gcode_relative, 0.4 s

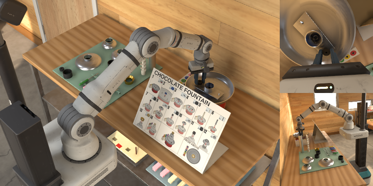R 735 -80 117, 1 -1 -100, -85 53 -1, 26. Base. Camera -453 -906 1384, 50 53 -68, 71 -71 -3

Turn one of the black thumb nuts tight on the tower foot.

G91 G1 X-0.4 Y0.6 Z-0.3 A0.5 B0.1 C-50.7 S19.9
